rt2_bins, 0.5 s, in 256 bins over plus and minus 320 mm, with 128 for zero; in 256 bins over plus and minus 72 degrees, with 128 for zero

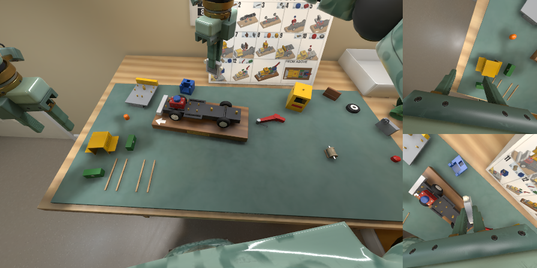R 601 -127 164, 0 -1 -100, 65 -76 0, 13. L 464 297 125, 0 0 -100, -11 -99 0, 62. Base. Head -10 55. Camera 165 -12 436, 57 -10 -82, -17 -98 0

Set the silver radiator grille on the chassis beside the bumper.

0 118 166 128 128 128 65 255 128 128 128 128 128 128 112 128 128 128 128 128
